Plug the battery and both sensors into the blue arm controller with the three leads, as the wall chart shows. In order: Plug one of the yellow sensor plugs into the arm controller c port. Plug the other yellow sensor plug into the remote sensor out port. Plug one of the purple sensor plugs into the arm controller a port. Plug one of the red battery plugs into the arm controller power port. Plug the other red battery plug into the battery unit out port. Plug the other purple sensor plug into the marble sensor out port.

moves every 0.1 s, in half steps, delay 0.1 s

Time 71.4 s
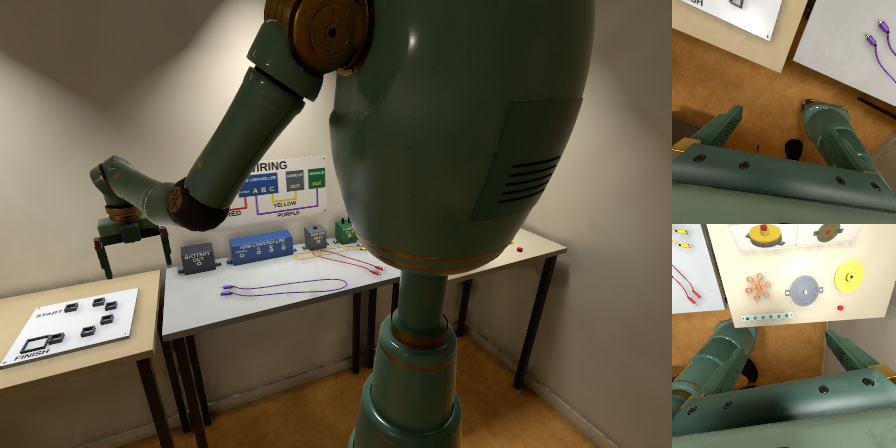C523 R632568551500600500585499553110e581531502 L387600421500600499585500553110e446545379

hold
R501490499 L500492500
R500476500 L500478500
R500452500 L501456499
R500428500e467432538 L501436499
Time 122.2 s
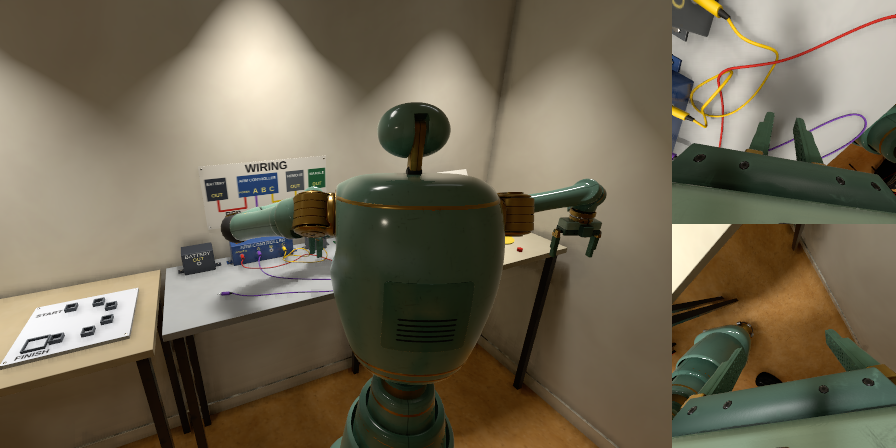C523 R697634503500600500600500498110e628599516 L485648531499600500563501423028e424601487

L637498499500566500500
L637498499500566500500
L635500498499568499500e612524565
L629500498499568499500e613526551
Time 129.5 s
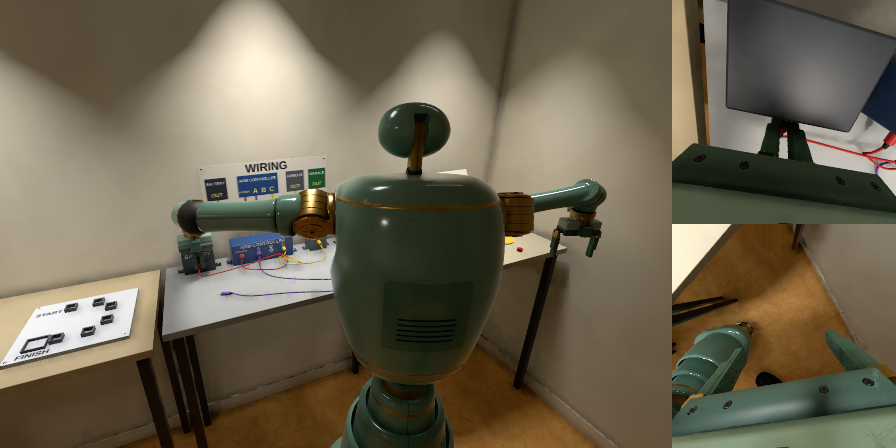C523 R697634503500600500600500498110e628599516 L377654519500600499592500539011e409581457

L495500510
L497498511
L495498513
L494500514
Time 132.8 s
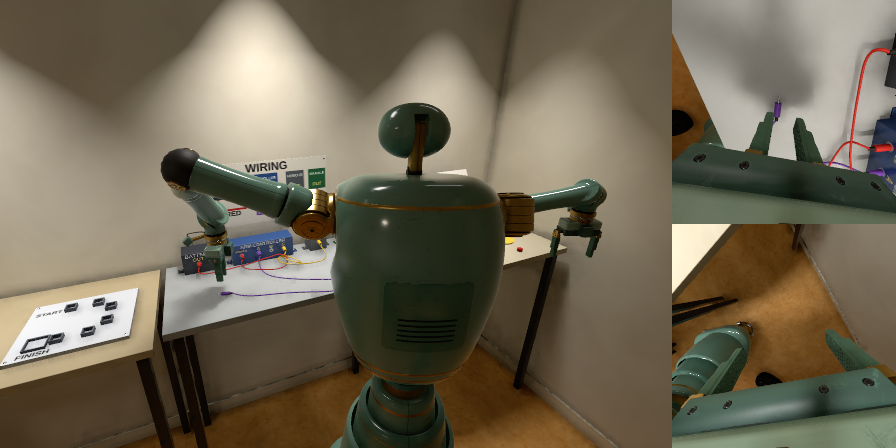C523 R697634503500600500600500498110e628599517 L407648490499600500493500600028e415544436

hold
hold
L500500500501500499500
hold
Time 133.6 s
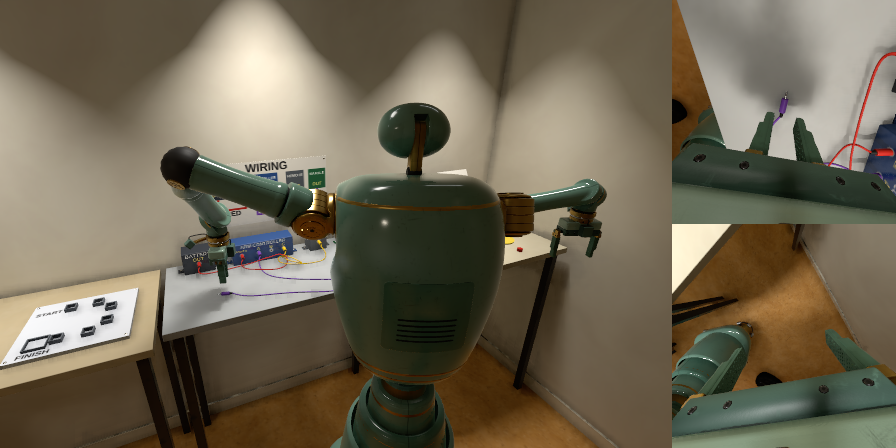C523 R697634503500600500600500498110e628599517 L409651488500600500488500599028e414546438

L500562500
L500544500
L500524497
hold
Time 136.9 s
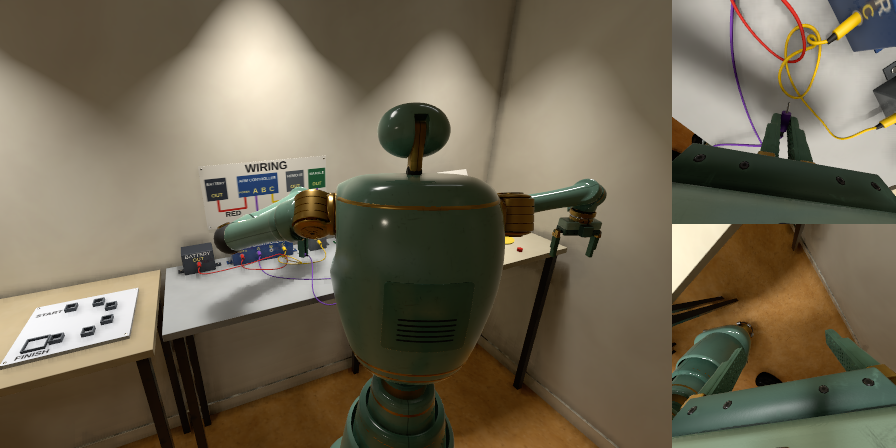C523 R697634503500600500600500498110e628600516 L473648532499600499551501586011e423607481

L602500575501532499500
L602498578501534499500
L600500579501534499500
L599500581501532499500
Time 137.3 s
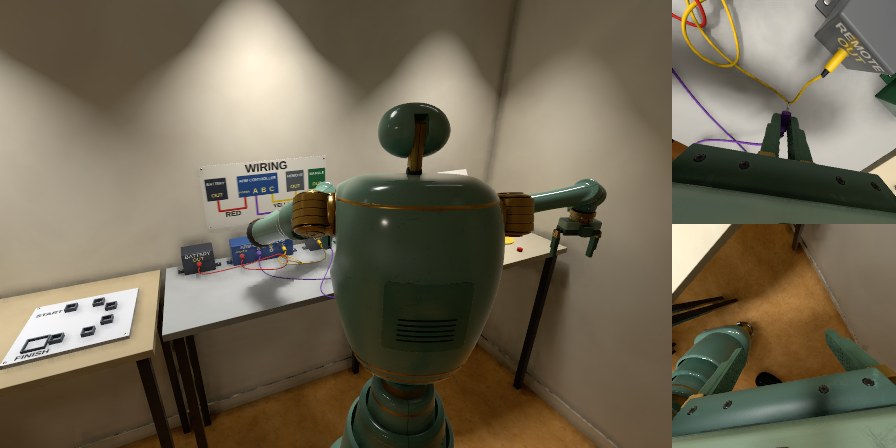C523 R697634503500600500600500498110e628600516 L494648548499600499570501571011e443610501

L594500582501532499500
L582502580503532500500
L570510577503532500500e612502530
L547524563503526497500e591504517
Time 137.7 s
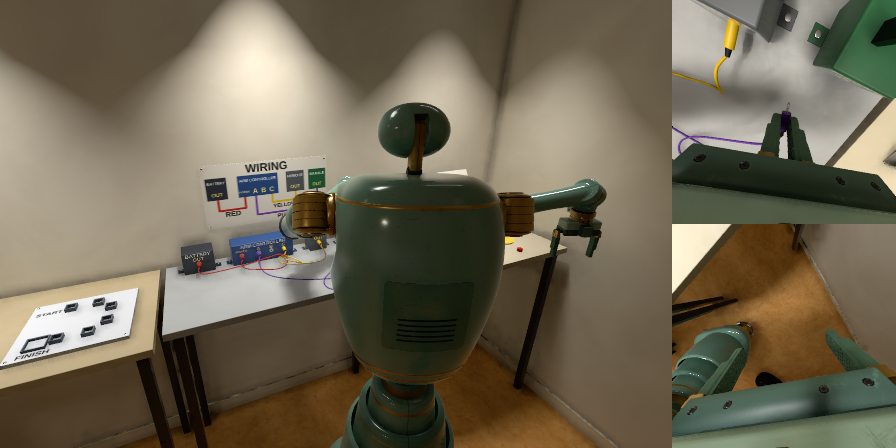C523 R697634503500600500600500498110e628600516 L514648565499600498585502553011e466610514

L526536546501520499500
L507532529503512500500
L499520514503506500500
L494510508
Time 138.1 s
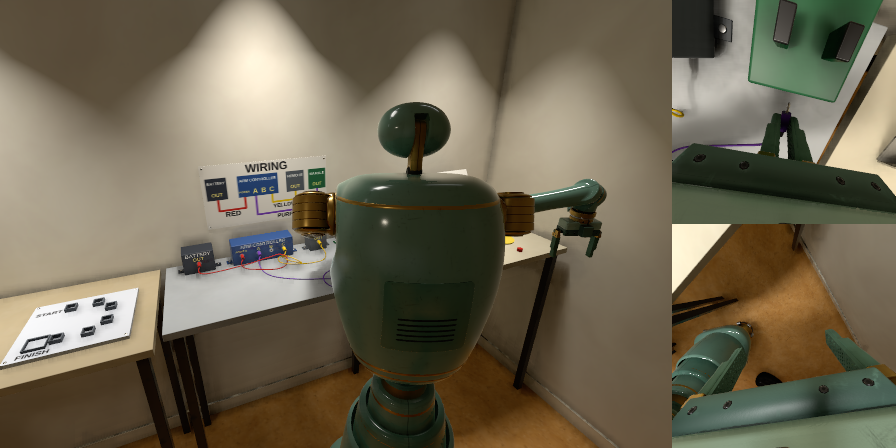C523 R697634503500600500600500498110e628600516 L521653575499600498592501540011e482609516

L494504505
hold
hold
hold
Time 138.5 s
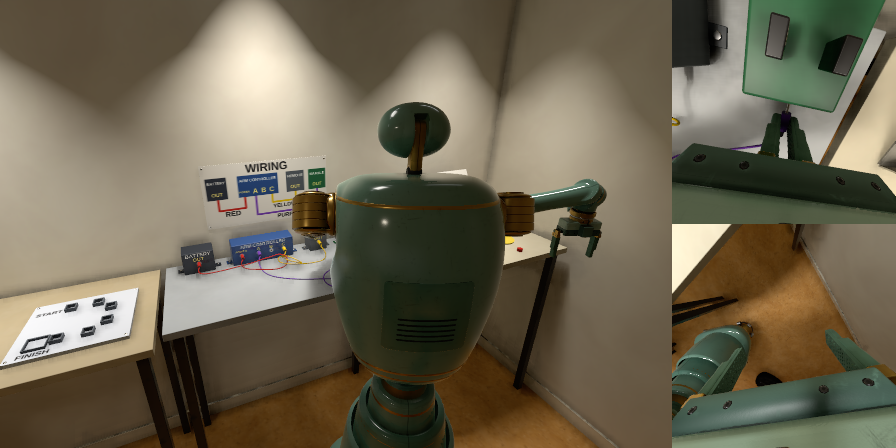C523 R697634503500600500600500498110e628599516 L521654576500600499592501539011e482610516

hold
L497500500
L494498503
L493498504501500501500
L491498505
L490498507503500500500
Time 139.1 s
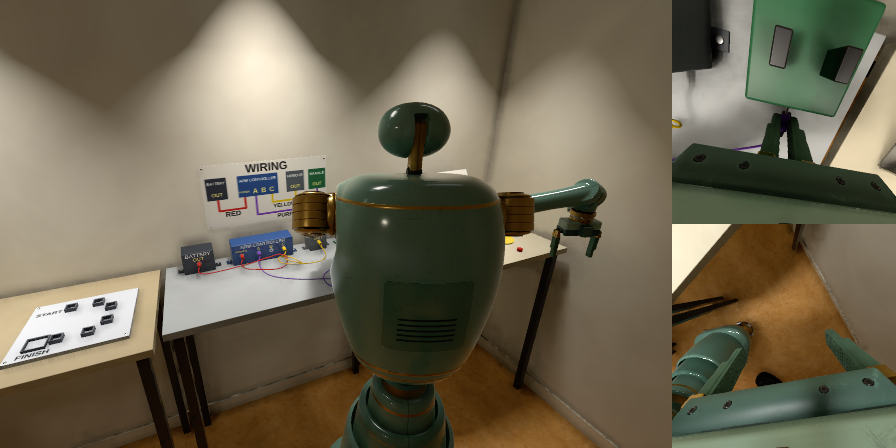C523 R697634503500600500600500498110e628599516 L520654577499600500592501539011e482609517

L490498507
L493498507
L495498510
L495498510
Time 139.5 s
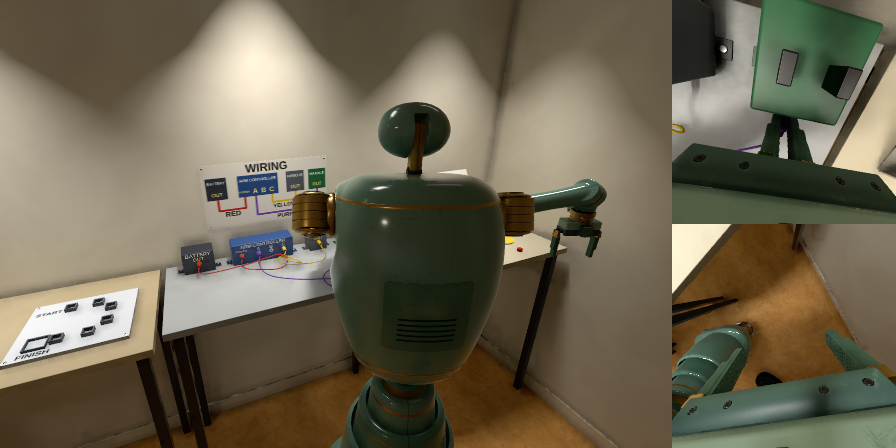C523 R697634503500600500600500498110e628599516 L518654579499600500592500539011e481609517

L495498510
L494500508
L494500511
L494500511
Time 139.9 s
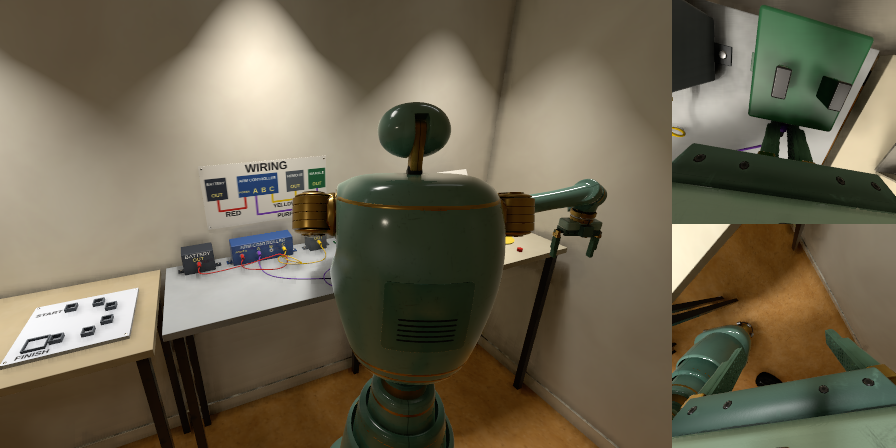C523 R697634503500600500600500498110e628599516 L517654581499600500592500539011e482607517

L494500511
L491500514
L491500517
L489500518
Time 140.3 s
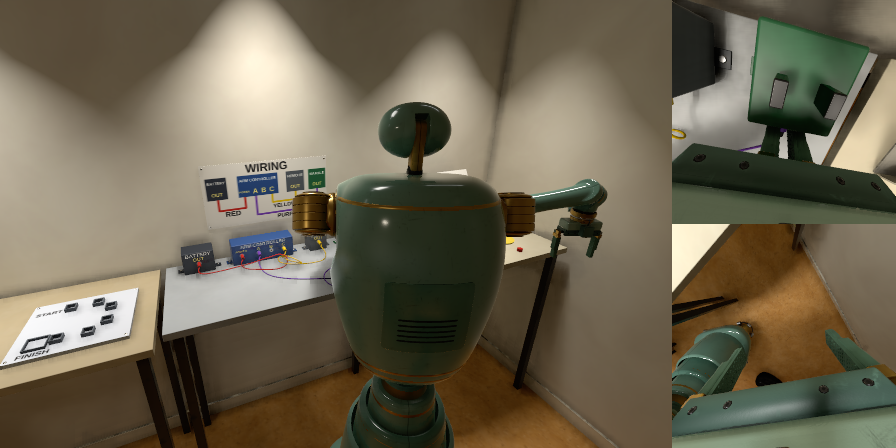C523 R697634502500600500600500498110e628599516 L517654582500600500592500539011e484606518

L492500515
hold
hold
L496500504
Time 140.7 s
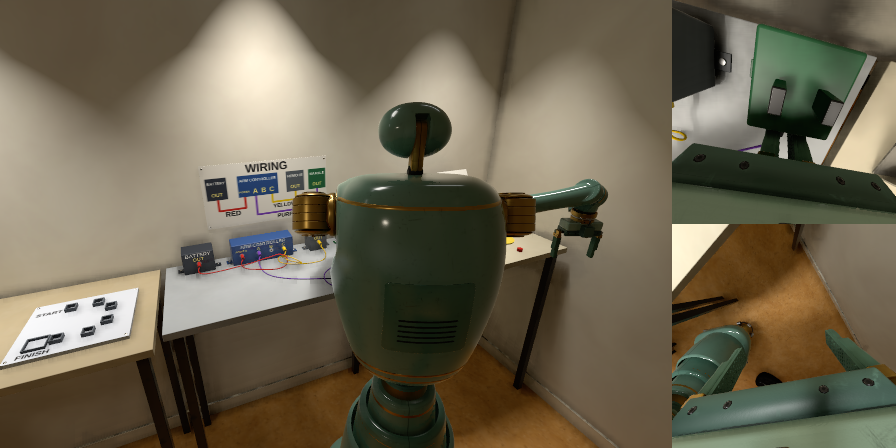C523 R697634502500600500600500498110e628599516 L517654582500600499592501539011e485605519

L499500499
L499500496
hold
hold
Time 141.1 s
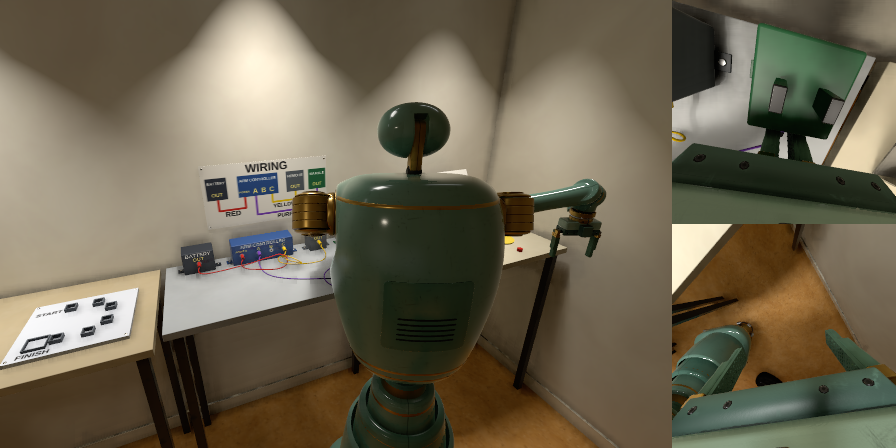C523 R697634503500600500600500498110e628599516 L517654582499600501592500539011e483606518

hold
L499500499499498501517
hold
L500496500500500500500
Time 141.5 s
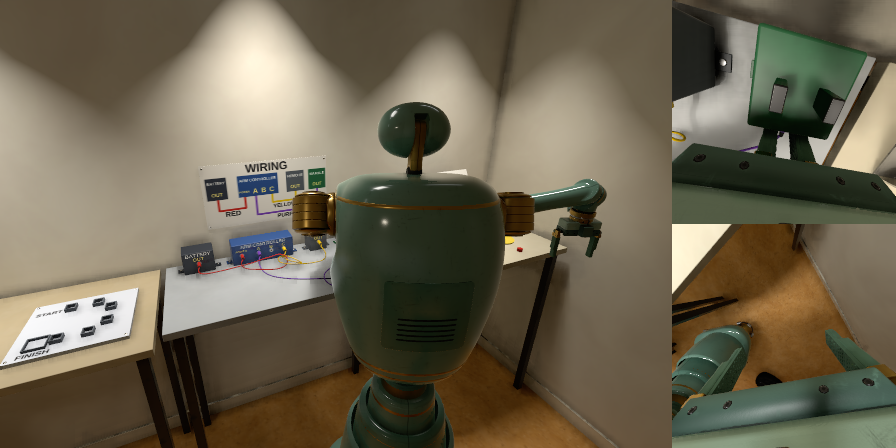C523 R697634503500600500600500498110e628599516 L516654582499600500592501539028e483606518

L501492499
L500482497
L502472490500500500540
L512452472500500500540
